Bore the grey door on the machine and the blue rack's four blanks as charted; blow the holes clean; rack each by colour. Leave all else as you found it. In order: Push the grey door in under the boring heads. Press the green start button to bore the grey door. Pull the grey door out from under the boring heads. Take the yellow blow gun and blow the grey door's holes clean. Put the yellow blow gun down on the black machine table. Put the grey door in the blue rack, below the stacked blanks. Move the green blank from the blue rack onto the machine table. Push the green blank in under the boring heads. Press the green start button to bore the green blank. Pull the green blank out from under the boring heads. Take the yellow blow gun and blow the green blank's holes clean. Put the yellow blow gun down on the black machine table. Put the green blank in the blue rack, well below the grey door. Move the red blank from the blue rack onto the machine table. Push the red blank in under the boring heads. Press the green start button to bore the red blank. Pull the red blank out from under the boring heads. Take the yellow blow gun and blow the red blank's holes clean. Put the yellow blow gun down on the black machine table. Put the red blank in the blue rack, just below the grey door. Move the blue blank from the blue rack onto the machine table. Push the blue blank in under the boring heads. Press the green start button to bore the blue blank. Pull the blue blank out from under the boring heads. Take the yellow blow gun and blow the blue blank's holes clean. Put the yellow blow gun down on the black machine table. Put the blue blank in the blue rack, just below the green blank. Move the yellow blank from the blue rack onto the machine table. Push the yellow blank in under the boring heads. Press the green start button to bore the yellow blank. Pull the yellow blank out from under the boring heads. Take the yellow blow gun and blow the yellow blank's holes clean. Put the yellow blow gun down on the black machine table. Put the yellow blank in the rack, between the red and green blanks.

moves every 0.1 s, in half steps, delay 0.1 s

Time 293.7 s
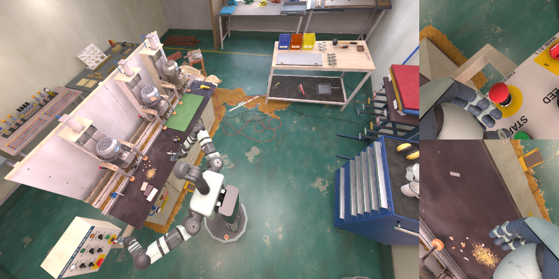C556 R354828426402500519500600499081t513490603i517589604m503589605r490590602e442749438 L274825255401491513509400499011t513475604i518451606m503451605r490450602e371753232

Lt499495500i500506500m500505500r500505500
Lt500495500i500505500m500505500r500505500
Lt500495500r500504500
Lt500495500
L503498503t500495500
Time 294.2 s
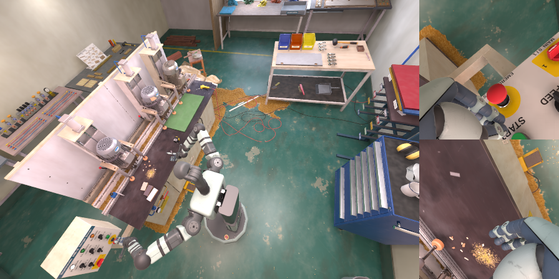C556 R354828426402500519500600499081t513490603i517589604m503589605r490590602e442749438 L274824255401491513509400499000t513468605i518457606m503457606r490457602e371754232

Lt501489496i499506497m500503498
L502498501t501488495i499507497m500504498
Lt501496498i500503499m500501499
hold
hold
L497496503i500501500
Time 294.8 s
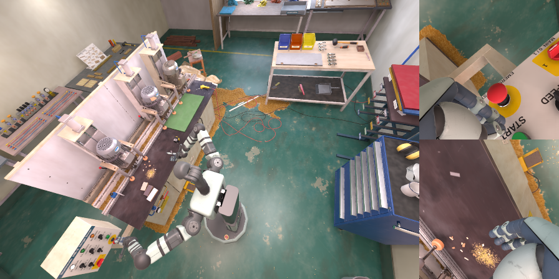C556 R354828426402500519500600499081t513490603i517589604m503589605r490590602e442749438 L274824255401491513509400499000t512466604i517459605m503459605r490458602e371754232

L487496506t501496499
L474496512500498500500m500501500
L465494517
L460494518
L457494517
